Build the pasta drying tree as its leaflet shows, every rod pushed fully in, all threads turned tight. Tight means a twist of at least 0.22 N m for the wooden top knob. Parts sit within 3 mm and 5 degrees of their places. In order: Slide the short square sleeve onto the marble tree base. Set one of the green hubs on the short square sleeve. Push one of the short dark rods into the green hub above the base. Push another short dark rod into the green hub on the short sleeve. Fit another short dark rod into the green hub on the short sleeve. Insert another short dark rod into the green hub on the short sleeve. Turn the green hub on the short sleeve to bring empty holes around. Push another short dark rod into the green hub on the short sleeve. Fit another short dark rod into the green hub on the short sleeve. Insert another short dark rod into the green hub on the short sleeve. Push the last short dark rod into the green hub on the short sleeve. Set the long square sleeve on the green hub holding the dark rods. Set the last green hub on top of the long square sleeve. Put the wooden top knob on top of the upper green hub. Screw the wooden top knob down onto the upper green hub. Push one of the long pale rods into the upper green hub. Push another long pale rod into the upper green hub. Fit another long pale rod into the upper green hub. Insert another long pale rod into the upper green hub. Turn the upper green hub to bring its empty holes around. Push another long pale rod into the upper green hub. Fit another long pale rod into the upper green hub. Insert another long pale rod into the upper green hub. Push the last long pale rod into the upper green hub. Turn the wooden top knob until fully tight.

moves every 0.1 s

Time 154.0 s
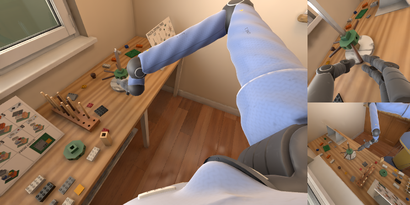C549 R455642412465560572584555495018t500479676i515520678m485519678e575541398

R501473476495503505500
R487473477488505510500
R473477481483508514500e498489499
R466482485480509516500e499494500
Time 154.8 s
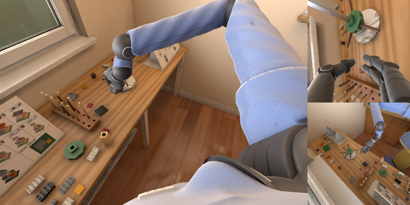C549 R434626398453574549552568448018t500479677i515520678m485519678e570535398

R464486488477511512500e495504501
R463485488477511512500e491507502
R464486489477511511500e491509502
R464486489476512509500
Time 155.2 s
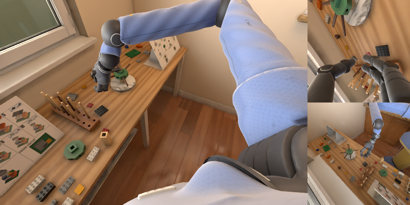C549 R419620393447579531530551420018t500479677i515520678m485519678e565536399

R464486489476512508500
R464486489476512507500
R465487489476513505500
R464486488476513504500
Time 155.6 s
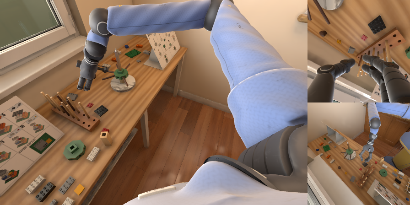C549 R403615388444582511509520402018t500479677i515520678m485519678e556540400

R464486488476513503500e476510501
R464487489475513502500e476511501
R465486489476512501500
R467488490477511500500
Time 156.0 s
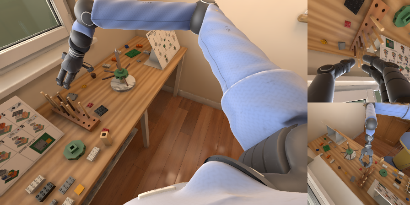C549 R387609383442581492489482402018t500479677i515520678m485519678e544544400

R471496490480510499500
R476506492485508499500
R484515494489506499500
R492518497
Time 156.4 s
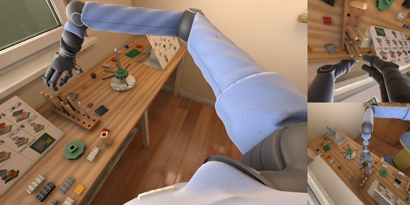C549 R378610380442579480478460411018t500479677i515520678m485519678e535551400

R497515498498501500500
R499509498
R500504499
hold
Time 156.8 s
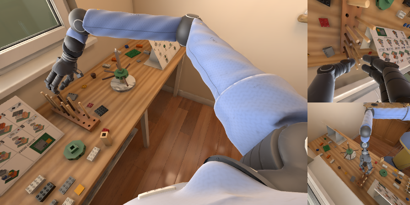C549 R377616379441578478476457413018t500479677i515520678m485519678e534555399

hold
R499499498
hold
hold
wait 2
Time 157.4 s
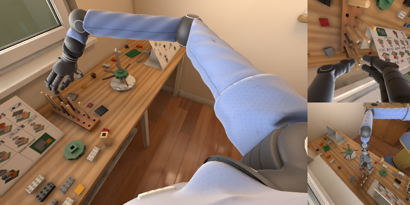C549 R377616379441578478476457413018t500479677i515520678m485519678e534555399

R499507499
R499515499501500500500
R499523498e502513499
R500527498e501515499
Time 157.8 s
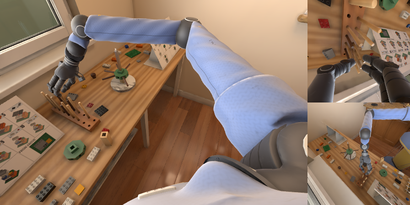C549 R376623379441578478476458413018t500479677i515520678m485519678e534558399

R500530499e501519498
R500528499e502519498
R499522499e499513499
R500517499
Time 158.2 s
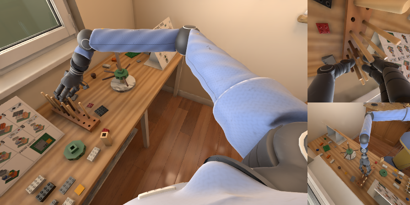C549 R376635379441578478476458413018t500479677i515520678m485519678e534565399

R500509499
R500504499
R499501499
hold
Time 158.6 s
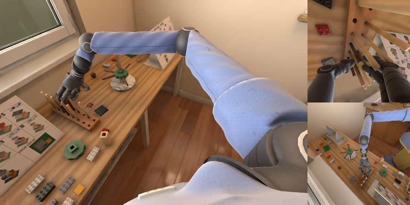C549 R376638379441578478476458413018t500479677i515520678m485519678e534566398

R500499499
hold
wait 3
Rt500506500i500495500m500495500
hold
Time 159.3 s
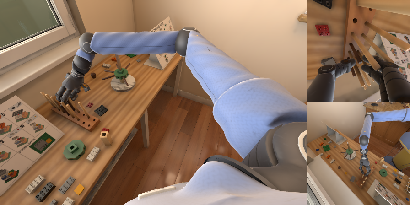C549 R377638379441578479476458413014t500481677i515518678m485517678e534566398

Rt500506500i500495500m500495500
Rt500506500i500495500m500495500
Rt500506500i500495500m500495500
Rt500501500i500499500m500495500
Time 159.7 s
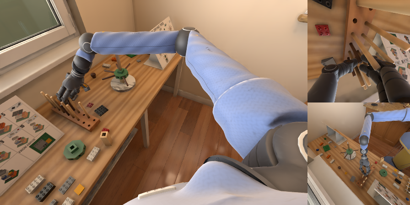C549 R377638379441578479476458413004t500487678i515514679m485512678e534566398

Rt500500499m500495500
Rt500505498i500495498m500499499
Rt500512496i500491497m500495498
Rt500517493i500487495m500492496
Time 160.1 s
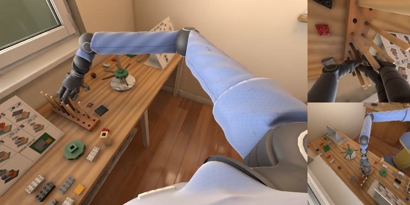C549 R377638379441578479476458413000t500489677i515514679m485508677e534566398

Rt500516493i500485494m500491496
Ri500482493
hold
Rt500513494
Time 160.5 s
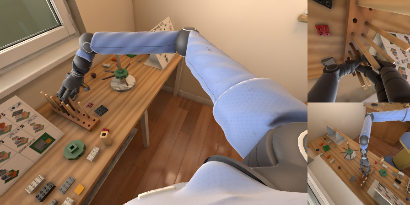C549 R377638379441578479476458413000t500491676i515515679m485504675e534566398

hold
hold
hold
hold
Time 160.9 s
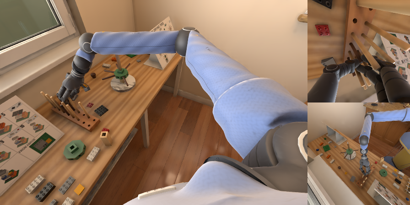C549 R377638379441578479476458413000t500491676i515515679m485504675e534566398

hold
hold
hold
R500491499
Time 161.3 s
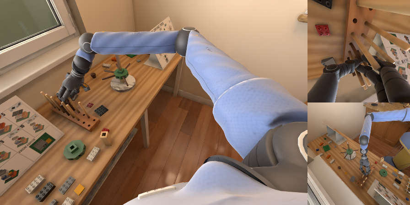C549 R377638379441578479476458413000t500491676i515515679m485504675e534566398

R500481499
R500470499
R501464499502499499500
R508461500509498498500t500512495i500481492
